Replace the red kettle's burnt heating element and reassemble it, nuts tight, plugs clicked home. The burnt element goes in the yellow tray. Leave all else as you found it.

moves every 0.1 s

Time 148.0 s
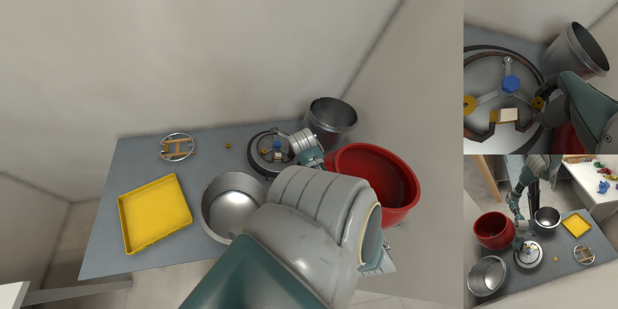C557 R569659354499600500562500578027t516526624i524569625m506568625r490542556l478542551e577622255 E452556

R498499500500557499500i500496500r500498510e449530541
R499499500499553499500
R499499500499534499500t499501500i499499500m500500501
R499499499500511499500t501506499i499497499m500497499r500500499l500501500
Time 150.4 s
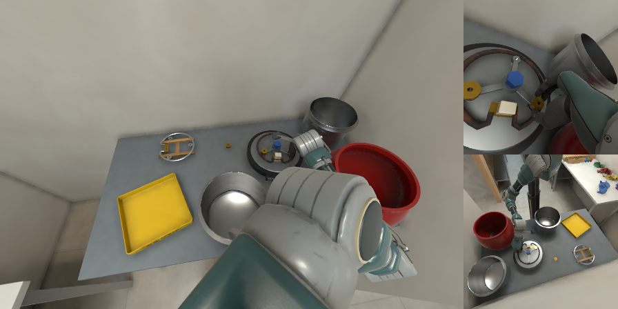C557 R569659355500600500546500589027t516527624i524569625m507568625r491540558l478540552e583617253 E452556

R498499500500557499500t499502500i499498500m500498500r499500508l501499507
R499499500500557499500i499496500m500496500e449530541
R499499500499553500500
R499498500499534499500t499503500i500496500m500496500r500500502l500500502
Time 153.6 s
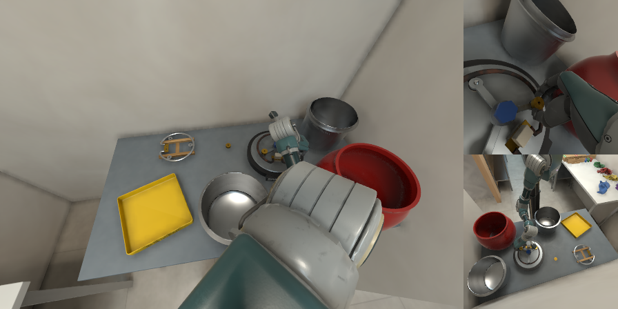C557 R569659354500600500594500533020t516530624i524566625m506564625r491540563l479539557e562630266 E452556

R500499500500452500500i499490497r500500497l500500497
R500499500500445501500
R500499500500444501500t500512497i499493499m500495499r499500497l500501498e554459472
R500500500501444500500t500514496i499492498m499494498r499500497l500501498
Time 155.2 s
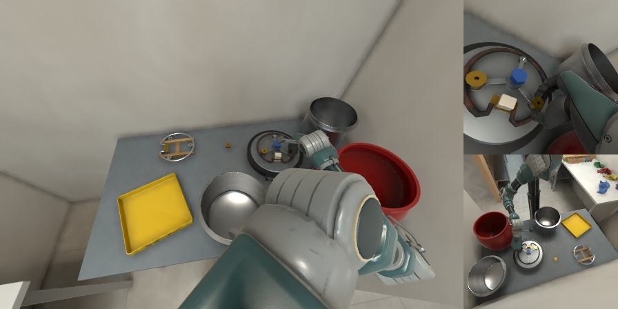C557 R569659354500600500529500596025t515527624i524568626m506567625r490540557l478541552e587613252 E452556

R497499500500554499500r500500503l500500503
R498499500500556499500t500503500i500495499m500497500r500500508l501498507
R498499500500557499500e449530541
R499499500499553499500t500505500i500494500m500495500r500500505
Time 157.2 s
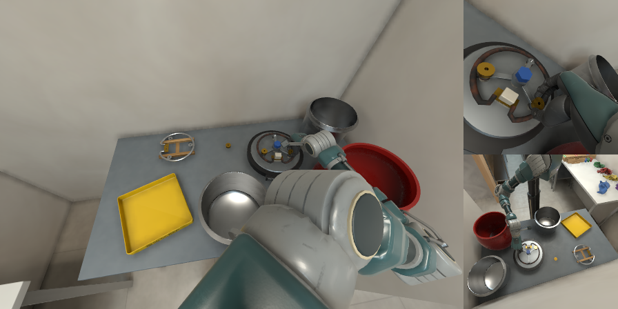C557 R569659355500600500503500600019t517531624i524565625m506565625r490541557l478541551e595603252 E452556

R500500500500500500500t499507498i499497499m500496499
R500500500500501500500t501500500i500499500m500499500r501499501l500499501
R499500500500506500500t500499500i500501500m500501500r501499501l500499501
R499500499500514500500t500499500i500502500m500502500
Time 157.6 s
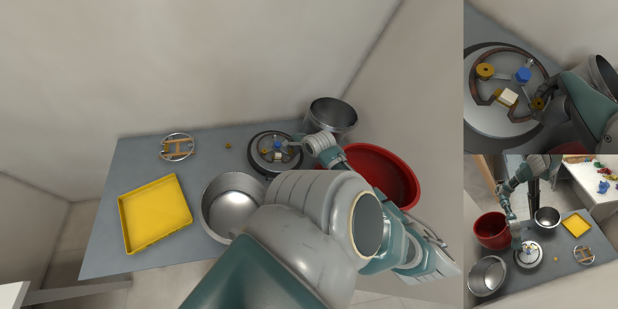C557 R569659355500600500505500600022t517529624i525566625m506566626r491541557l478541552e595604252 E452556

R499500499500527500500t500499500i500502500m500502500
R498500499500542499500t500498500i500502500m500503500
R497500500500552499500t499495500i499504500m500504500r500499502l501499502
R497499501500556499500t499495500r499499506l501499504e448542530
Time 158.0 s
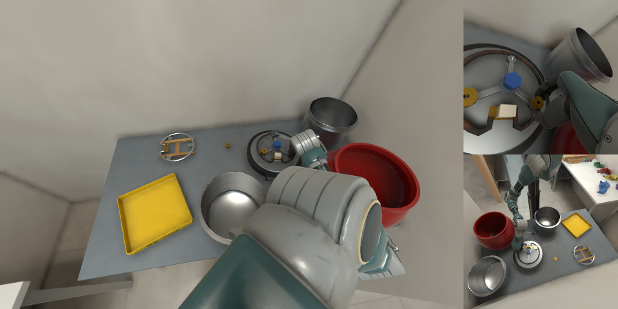C557 R569659354500600500555500584028t516526624i524569625m506570626r491540558l478540552e579620254 E452556

R497499501500556500500t499504500i499495500m500494500r499500508l501499507
R498498500500557499500t499505500i500495500m500494500
R498499499499544499500i500495500m500494499e462516537
R499499499499522499500t500501500i500499500m500499499
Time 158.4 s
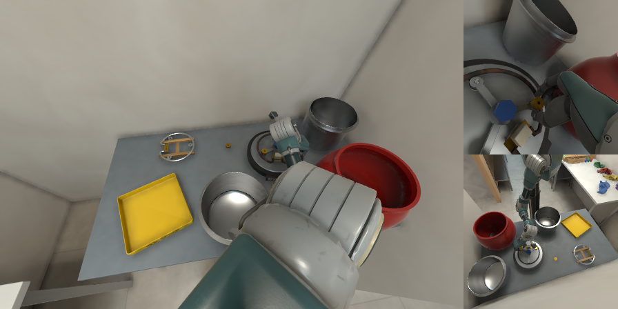C557 R569659354500600500597500525023t515528624i524567626m506566626r490540566l479539559e561631268 E452556

R500499499500501500500t501508498i499496499m500495498r500500499l500500499
R500499498500487500500t502516496i499493498m499491497r500500497l500500497
R500499498500473500500t502520493i499490497m499489496
R500499499500458500500t500516495i499492498m500491497r500500497l501500497e539481470
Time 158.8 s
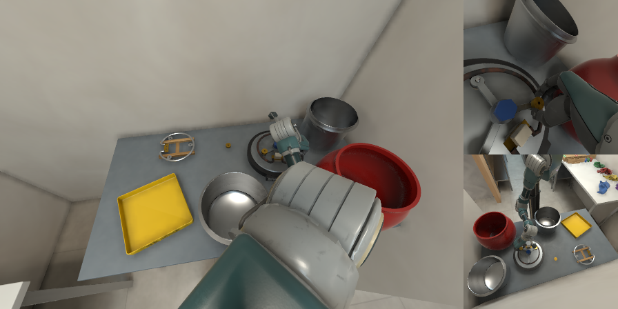C557 R569659354500600500592500538020t517530624i524566625m506565625r490540563l479539557e564630265 E452556

R500500499500448500500t499513496i499493498m500493497r500500497
R501500499500444500500t499515496i499492498m500491497l501501498
R501500500500443501500t499517494i499491497m500491496r500500497l500500498e555454476
R500500500500443501500t499518493m500490496l500500498
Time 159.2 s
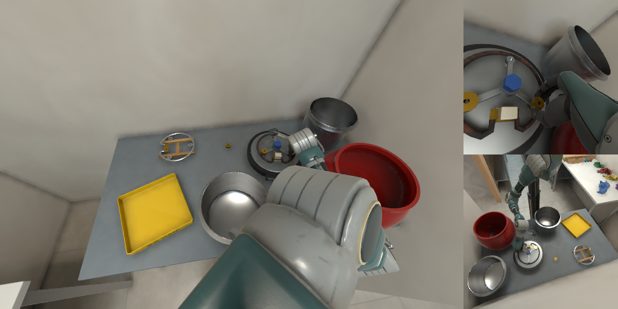C557 R569659355501600499541500591020t516530624i524565625m506565625r490540560l479540554e584616253 E452556

R500499500501456501500r500501497l500500498
R500499500501477501500t500518494l500501498
R500499500501493500500
Rr500501499l500501499
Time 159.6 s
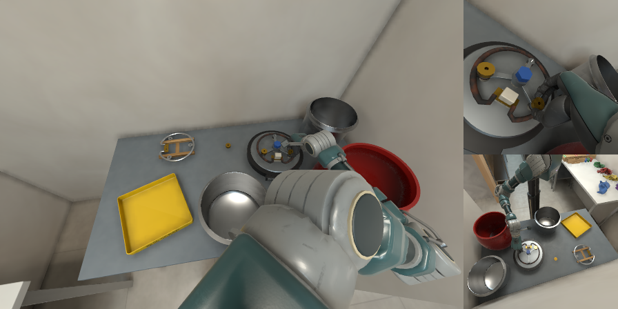C557 R569659354500600500502500600020t516530624i524564625m507565625r490541557l479540552e595604252 E452556

Rt499512497i499495499m500494498r500501499l500501499
Rt499506499i499498500m500497499
R499500500500501500500t500501500i500499500m500499500r500499501l500499501
R499500499500506500500t500500499i500501500m500501500r500499501l500499501
R499500499500514500500t500499500i500502500m500502500
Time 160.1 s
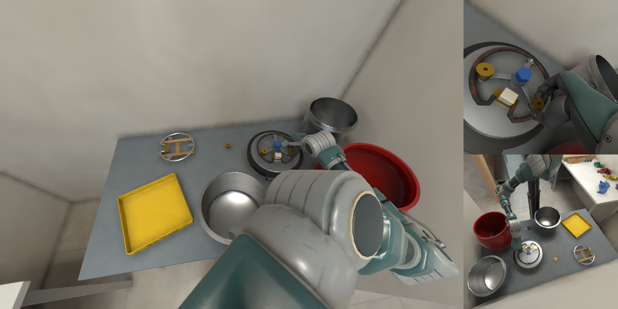C557 R569659355500600500505500600023t516528624i524565625m507566625r490541557l478540552e594605252 E452556

R499500499500527500500t500499500i500502500m500502500
R498499500500542500500t500498500i500502500m500502500e462541509
R497499500500552500500t500497500i500503500m500503500
R497499500500556499500
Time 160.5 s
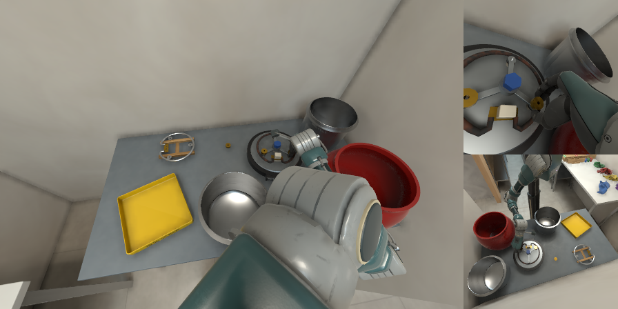C557 R569659355500600500555500584028t516526624i524569625m507569625r490541558l478540552e580619254 E452556

R497499500499556499500t499504500i500495500m500495500r500499509l501499508e448534538
R498499500499556499500t500504500i500495500
R499499500500544499500t500504500i500495500m500494500
R499500499500522499500t500499500i499499499m499499499
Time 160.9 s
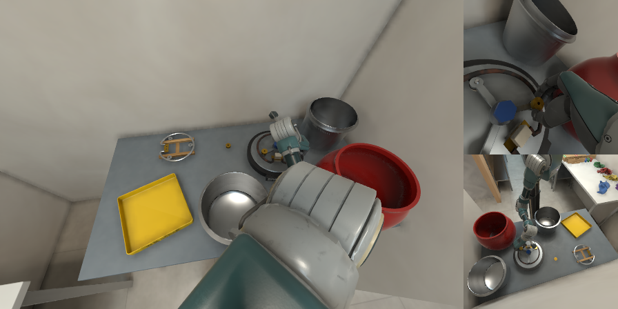C557 R569659354500600501597500525023t515528624i524566626m507566626r490540566l479539560e560631268 E452556

R499499498499501500500t501507499i499495499m499495498r500501499l500500499
R500500498499487500500t502515496i499492498m499491496r500500497l500500497e515495492
R500500499500473500500t502520494i498489497m500489496l501500497
R500500499500457500500t501518494i498489497r500500497
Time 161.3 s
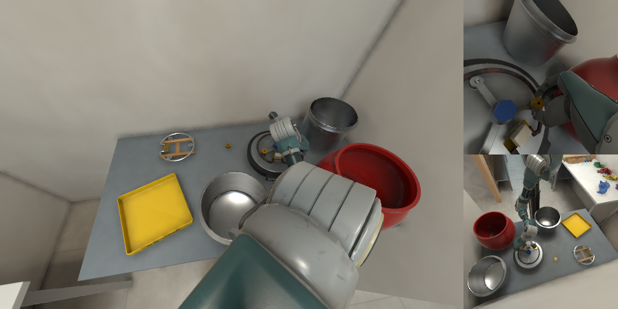C557 R569659354500600500593500538019t516531624i524566625m506564625r490540564l479539557e564629265 E452556

R500500499500447500500t501519493i498488496m500490496r500500497l501501498e549472465
R500500500500444500500t500516495i499489497m500492497r500500497l500500498
R500500500500444501500t501517495i499488497m500491497r500500497l500500498
R500500500500444501500t501519494r500500497l500500498e555445487
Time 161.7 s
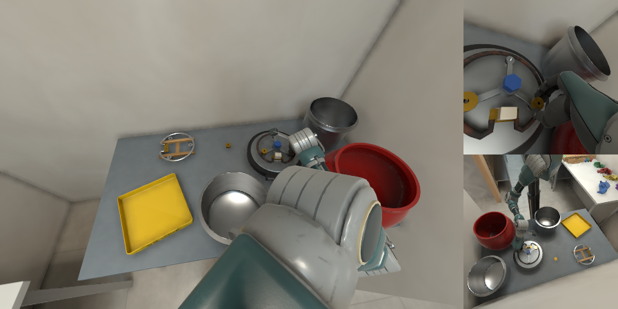C557 R569658355501600499541500591019t515531624i524565625m506563625r490540561l479540555e584616253 E452556

R500500500501456501500l500501498
R499500499501477501500m499490496r500501498l500501498
R499500499
R499500500500499500500
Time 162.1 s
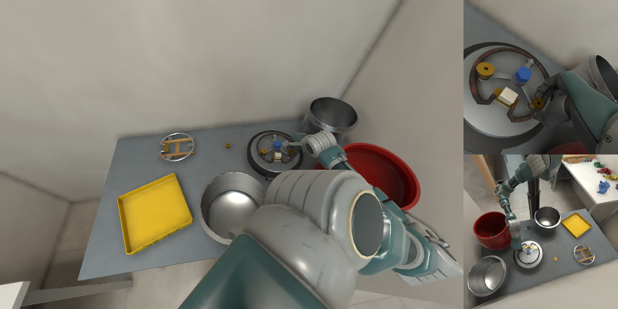C557 R569658354500600500502500600019t515531624i525565626m506563625r491541558l479541552e595603252 E452556

Rm500491496r499501499l500501499
hold
Rt501510497i499494498m500495498r500500499
R498500500500502500500t500501500i500501500m499500500r501499501l500499501
R498500500500507499500t500499500m500501500
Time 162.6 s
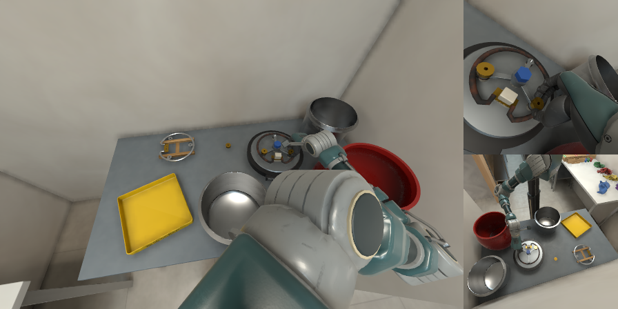C557 R569658355500600500502500600019t515530624i525565625m506563625r490541557l478542552e595603252 E452556

R499500499500514499500t500499500i500502500m500502500
R499500499500526500500t500499500i500502500m500502500
R498500500500541500500t500498500i500503500m500503500
R497500500500552500500t500494500i500505500m500505500r500500502l500500502
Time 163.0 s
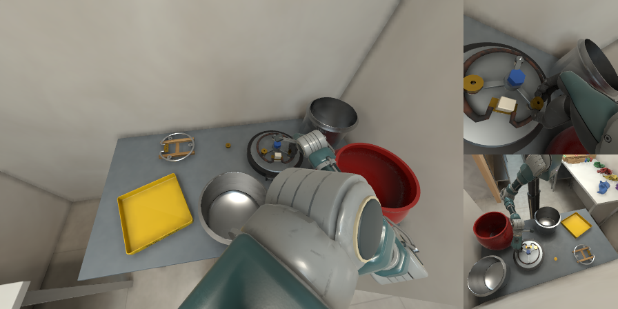C557 R569659354500600500537500593025t515527624i525568626m506567625r491540558l478541553e585615252 E452556

R497499500500556499500i499503500r499500504l500500503e448542530
R498499500500557499500t500505500i499494500m501495500r499500507l501499507
R499498501500557499500t500505500i499494500m501495500r499500506e451526545
R498499500499544500500t500505500i500494500m500495500
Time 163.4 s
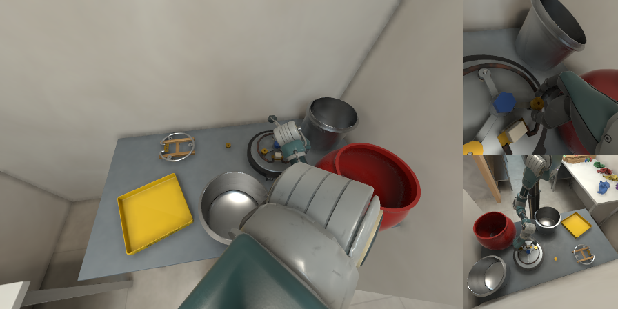C557 R569658354500600501592500539024t515528624i524566626m507566626r490540565l479540559e565629265 E452556

R499499499499522499500i500498499m500498499
R500499498499501499500t501510497i499494498m499494497r500500498l500500498
R500500498500487500500t502517495i498491497m499490496r500500497
R500500498500473500500t502519494i498490497m499489496r500500497l501500497
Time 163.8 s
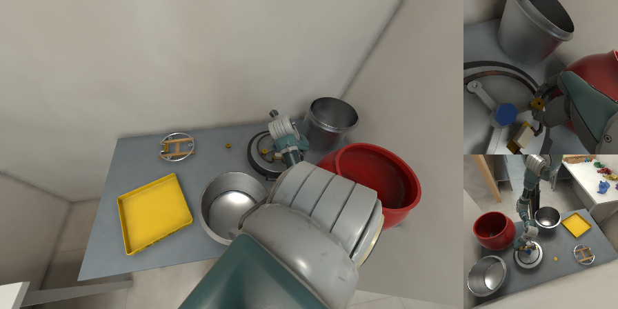C557 R569658354500600500596500528020t516530624i524565625m506566625r490540564l479540558e561630268 E452556

R500499498500458500500i499489497r500500497l501500497e539481469
R500500499500448500500t500518494i499489497r500500497
R501500499500444500500r500500497l500500498
R501500499500443500500t499518494r500500497l500500498e556454476
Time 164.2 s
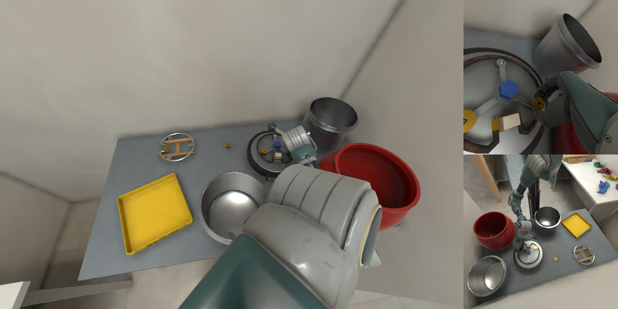C557 R569659355501600500559500581019t517531624i524564625m505565625r490540561l479540555e578621256 E452556

R501500499500443501500
R501500500500455501500r500501497l500501498
R500499500501477501500
R500499500501493500500
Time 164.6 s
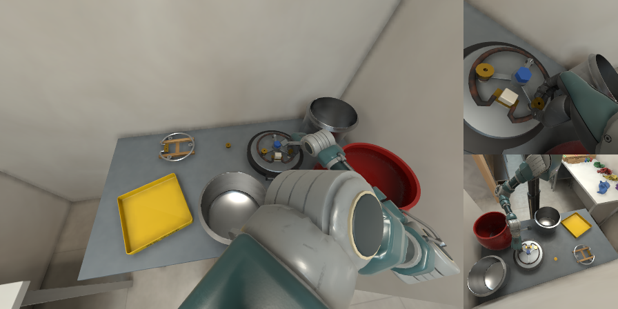C557 R569658355500600500503500600019t516531624i524564625m505565625r490541558l478541553e595603252 E452556

Rt499519494r500501499l500501498
R500500500
Rt499510497i499495498m500495498l500500499
R500500500500501500500t500501500i500501500m500500501r500499501l500499501
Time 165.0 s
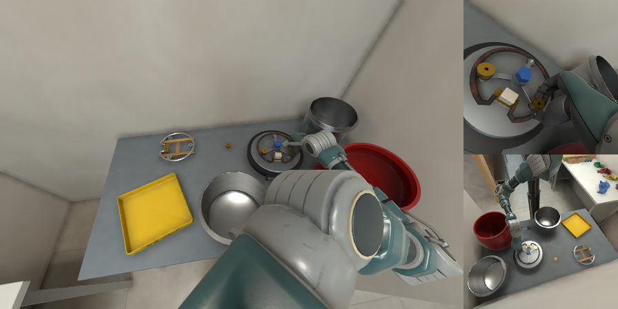C557 R569658355500600500502500600020t516530624i524564625m505565625r490541557l478541551e595603252 E452556

R499500500500506500500t500499500m500501500
R499500499500514500500t500499500i500501500m500502500
R499500499500527500500t500498499i500502500m500502499
R498500499499542500500t500498500i500503500m500503500
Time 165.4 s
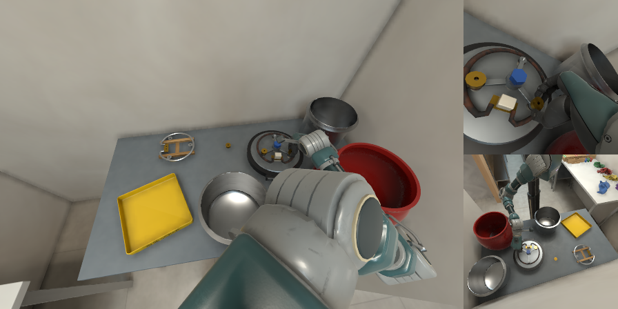C557 R569658354500600500529500596025t516528624i524567625m505567625r490540558l478540552e590610251 E452556

R497500500500552499500t499495500i499505500m500504500r500500502l501499503
R497499500500556499500i499504500e449540530
R497499500500556499500t499504500i499495500m501495500r500500508l501499507
R499498500500556499500t499505500i500495500m501495500
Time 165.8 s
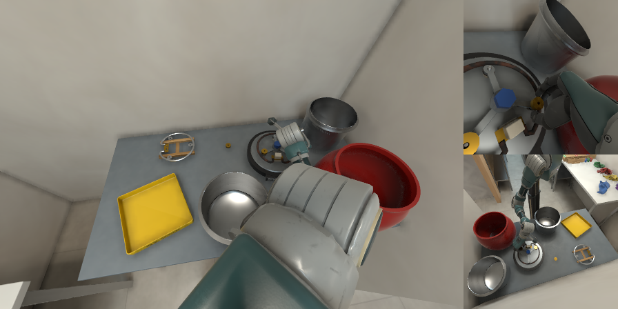C557 R569659354500600500588500548026t515527624i523568625m506567625r490540563l479539558e570627261 E452556

R498499500499544499500i500495500m501495500
R498499500499522499500t500501500i500499500m500499500
R500499499500501500500t501506499i499496499m500496499r500500499l500500499
R500500498500487500500t502514496i499492498m500492497r500500497l500500497e515495491
